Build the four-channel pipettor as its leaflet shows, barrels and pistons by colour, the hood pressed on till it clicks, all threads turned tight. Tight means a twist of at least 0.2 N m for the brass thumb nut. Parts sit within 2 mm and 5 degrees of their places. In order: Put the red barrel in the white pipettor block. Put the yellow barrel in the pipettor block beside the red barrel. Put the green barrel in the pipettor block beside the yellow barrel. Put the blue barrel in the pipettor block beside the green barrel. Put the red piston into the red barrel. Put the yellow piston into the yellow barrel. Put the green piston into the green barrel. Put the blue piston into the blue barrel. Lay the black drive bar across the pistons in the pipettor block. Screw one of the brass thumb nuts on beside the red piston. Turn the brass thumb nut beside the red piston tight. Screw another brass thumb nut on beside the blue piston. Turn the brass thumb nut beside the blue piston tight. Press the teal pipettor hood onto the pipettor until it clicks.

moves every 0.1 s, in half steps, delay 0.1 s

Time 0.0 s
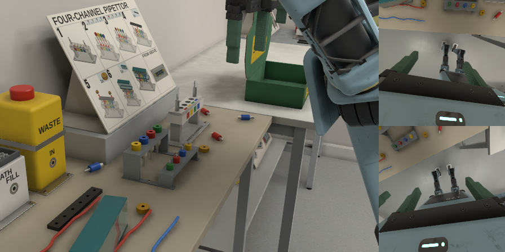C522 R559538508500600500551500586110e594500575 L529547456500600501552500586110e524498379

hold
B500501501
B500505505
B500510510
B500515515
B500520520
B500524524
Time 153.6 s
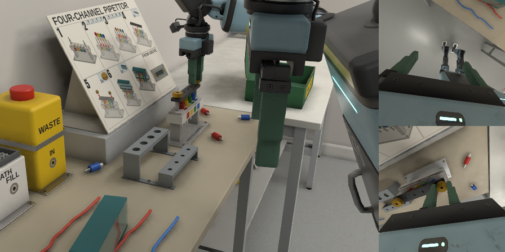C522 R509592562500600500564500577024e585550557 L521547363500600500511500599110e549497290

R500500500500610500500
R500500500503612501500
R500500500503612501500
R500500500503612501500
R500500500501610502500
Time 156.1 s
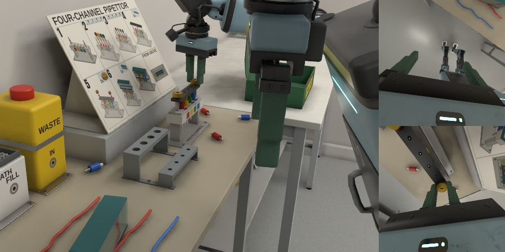C522 R509592562500600500423500564024e585550557 L521547363500600500511500599110e549497290

hold
hold
R500500500500520500500
R500500500500536500500
R500500500500528500500
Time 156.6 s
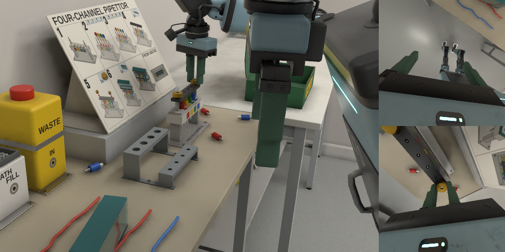C522 R509592562500600500432500574024e585550557 L521547363500600500511500599110e549497290

R500500500500512500500
hold
hold
R500500500500520500500
R500500500500536500500
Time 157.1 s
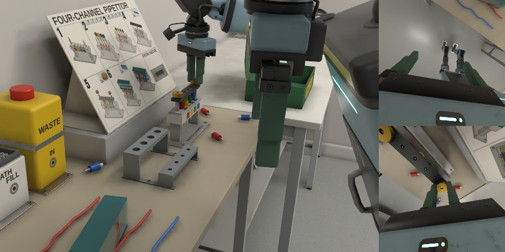C522 R509592562500600500440500580024e585550557 L521547363500600500511500599110e549497290

R500500500500528500500
R500500500500514500500
hold
hold
R502500499500502500516
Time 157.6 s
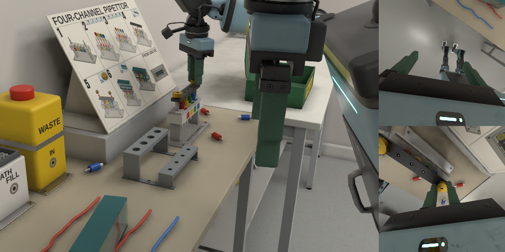C522 R509592562500600500450500587024e584550557 L521547363500600500511500599110e549497290

hold
hold
hold
R500496500
R497474493500494500500
R492454477500482500535
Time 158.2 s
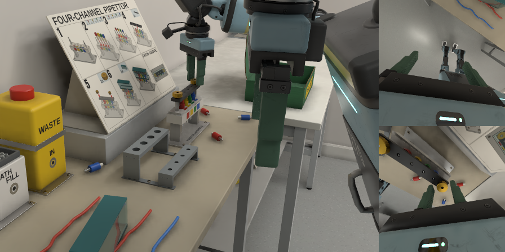C522 R509591562500600500450500587040e584550557 L521547363500600500511500599110e549497290

R482460442500456500500e475492498
R475478410500432500500e470492496
R471490397500420500500
R470498391499416498500
R471502392499416498500
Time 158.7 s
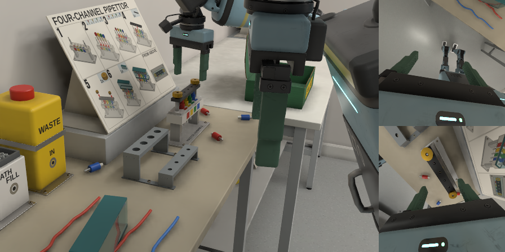C522 R503584539500600500409500542075e575549555 L521547363500600500511500599110e549497290

R469504393498416501500
R469506393498418501500
R472510394499418498500e435502477
R472514394499418498500
R470514395498418501500
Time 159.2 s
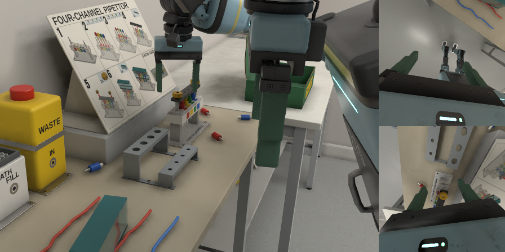C522 R495586513500600501404501473075e558551550 L521547363500600500511500599110e549496290

R472516394498418501500
R472516394500418500500
R470516395500418500500
R470516395499418498500e429504445
R472518394497418499500
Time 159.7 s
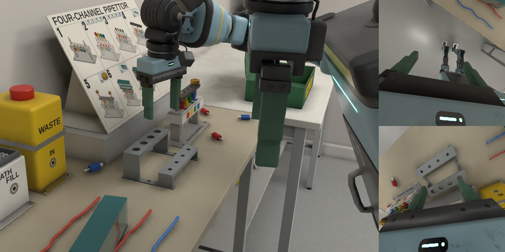C522 R487590482500600501456501410075e538553537 L521547363500600500511500599110e549497290

R471516392498418501500
R472516394500418500500
R471516392500416500500
R470516395498418501500
R472516394498418501500
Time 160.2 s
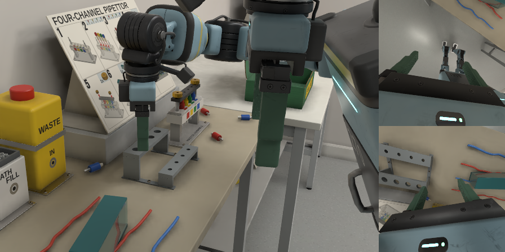C522 R480594456500600500524500403075e520555516 L521547363500600500511500599110e549496290

R472516396500418500500
R472516394500418500500
R470516395500418500500
R470516395498418501500
R474518404498424501500
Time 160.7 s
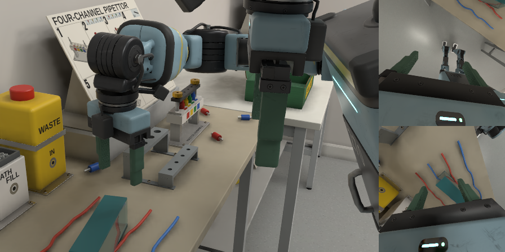C522 R472599428501600501584500446075e510555490 L521547363500600500511500599110e549496290

R478520418498434501500
R486524449500458500500
R495526478500482500500
R498518496
hold
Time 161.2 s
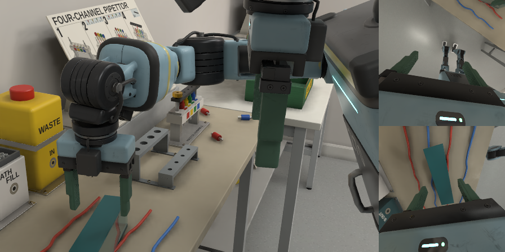C522 R468605413501600500599499484075e509557478 L521547363500600500511500599110e549497290

hold
hold
hold
R500516500e495518504 Le500514500
R501534502
R503544501
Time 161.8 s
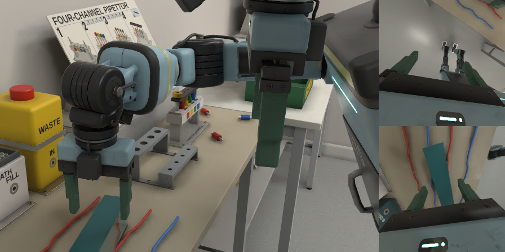C522 R468608413501600500599499484075e508560478 L521547363500600500511499599110e549499291

R500536500
R502536499
R500522500
R500512500
hold
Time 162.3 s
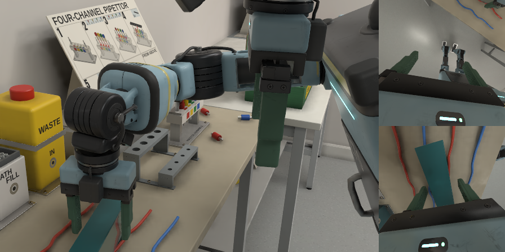C522 R468616413500600500599500484075e509563478 L521547363500600501511500599110e549498291

R500500500
R500498500500500500460
R500500500500500500460
R500500500500500500460
R500500500500500500460
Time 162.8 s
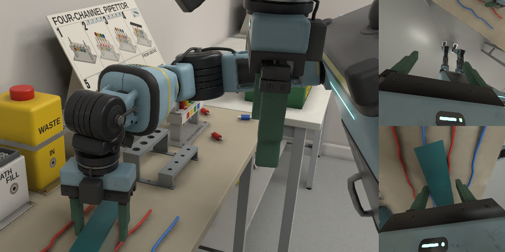C522 R468616413500600500599500484051e509563478 L521547363500600500511500599110e549498291

R500500500500500500460
R500500500500500500490
R500500500500500500490
R500500500500500500490
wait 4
R501474508
R505448520
R512440550500502500500
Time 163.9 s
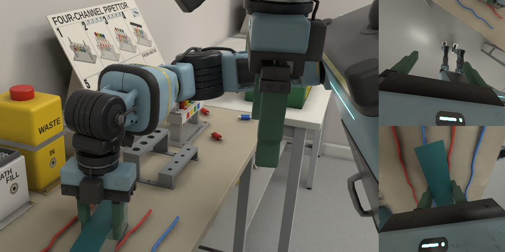C522 R468612414500600500599500484043e509561481 L521547363500600501511500599110e549498291

R520448577500504500500
R523454595500504500500
R525460598499504498500
R526462600499506498500
R526460600
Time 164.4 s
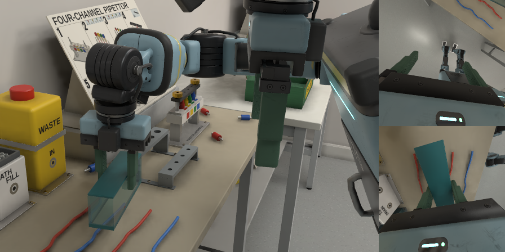C522 R474600436500600500598500481043e514556504 L521547363500600501511499599110e549498291

R526462600502504499500
R527462602502506499500e544466583
R526464600e550464581
R526464600500504500500e557474577
R526464600499504498500
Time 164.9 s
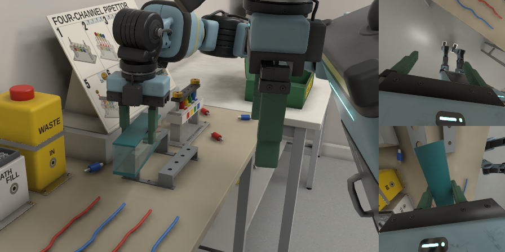C522 R482589466499600500597501476043e527550527 L521547363500600501511499599110e549498291

R526464600499506498500
R526466600502506499500
R526464600502504499500e564478554
R525464598500504500500e566472549
R523466595500504500500e563478542
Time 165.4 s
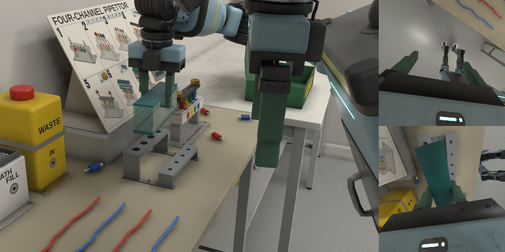C522 R488580490500600500596500473043e544545542 L521547363500600501511499599110e549499291

R523472584502504499500e554488532
R519480570502504499500
R515490568500504500500
R518498573
R522498587500504500500
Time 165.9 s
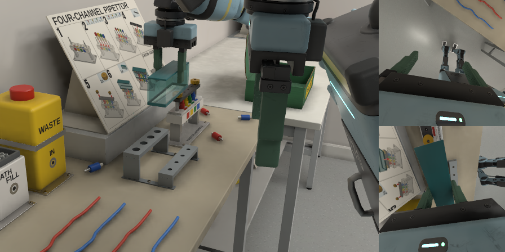C522 R494575513500600500595500469043e558544550 L521547363500600501511499599110e549498290

R526498600
R528500606502506499500
R527502602502506499500
R525506594500504500500
R521512580500504500500
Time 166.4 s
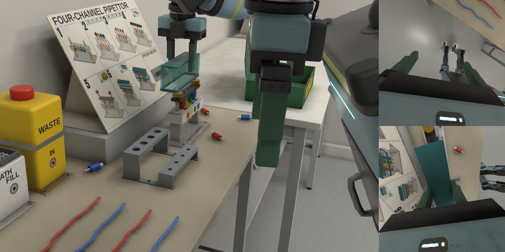C522 R500575538500600500594500465043e572547555 L521547363500600501511499599110e549498291

R514518551
R505522520
R500516504
hold
hold
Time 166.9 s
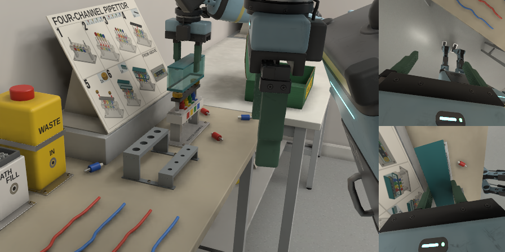C522 R503580547500600500593500464043e576548556 L521547363500600501511500599110e549498291

hold
R501506497
R501516497
R502530499
R502540499
R502544499
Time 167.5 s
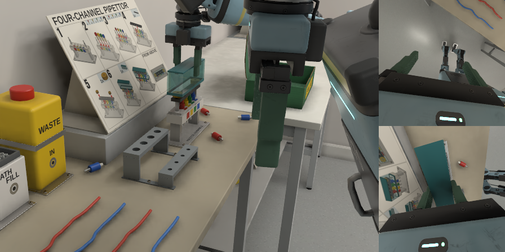C522 R503584547500600500593500464043e577549556 L521547363500600500511500599110e549498291

R500542500
R500534500
R500526500
R500518500
R500514500
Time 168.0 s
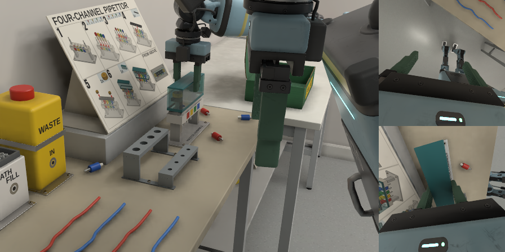C522 R503594546500600500593500464043e579551556 L521547363500600500511500599110e549498291

hold
hold
R500510500
R500518500
R502526499
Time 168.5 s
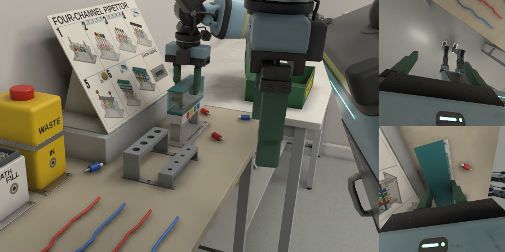C522 R503595547499600500593501464043e579551556 L522547363500600501511499599110e549498291

R500534500
R501538497
R501544497
hold
hold
R501530497
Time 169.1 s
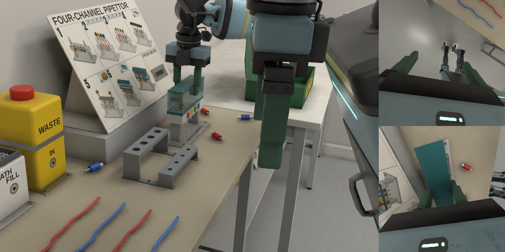C522 R503595547499600500593501464043e579551556 L522547362500600501511499599110e549498291

R501516497
R501504497e501490502
R501496497e497490499
R501494497
hold
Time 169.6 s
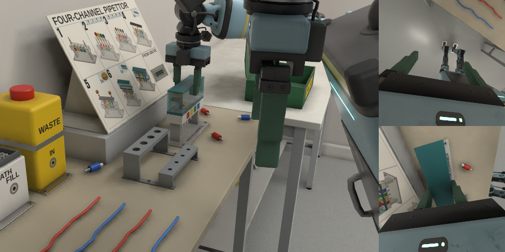C522 R503595547499600500593501464043e579551556 L521547363500600500511500599110e549498291

hold
R501494497499500498527
hold
hold
hold
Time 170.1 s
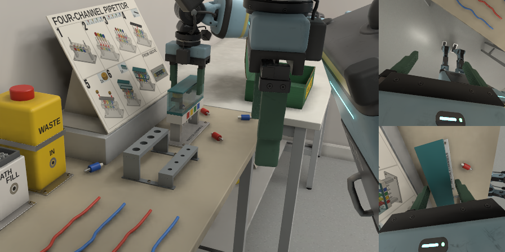C522 R503594546499600500593501464070e579550556 L521547363500600501511500599110e549498291

R500498500
R498478501
R500456500
R503438497
R508430490
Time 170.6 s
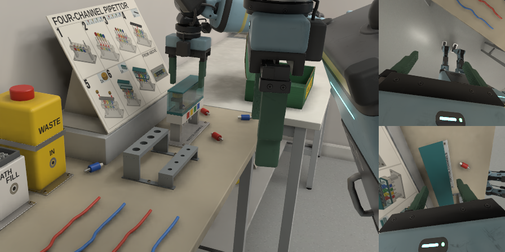C522 R503586546499600500593500464070e578549556 L521547363500600500511500599110e549498291

R519436474
R531450457
R539464449
R538472452
R530484464
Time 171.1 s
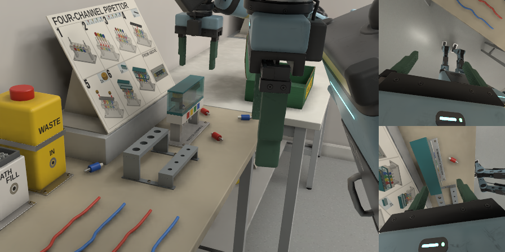C522 R511573536499600500593501464070e580547556 L521547363500600500511500599110e549498291

R518492476
R508496490
R503498497
hold
hold
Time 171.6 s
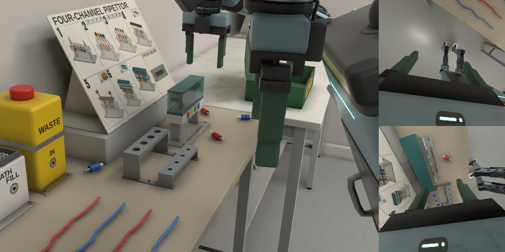C522 R514572533500600500593500464070e581547556 L521547363500600500511500599110e549498291

hold
hold
hold
hold
hold
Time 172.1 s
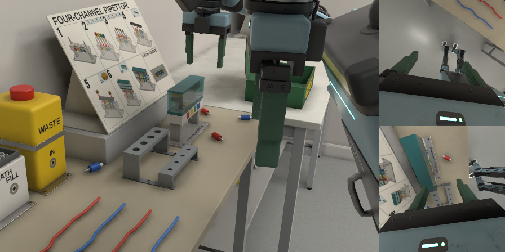C522 R514572533500600500593500464070e581547556 L521547363500600500511500599110e549498291

done
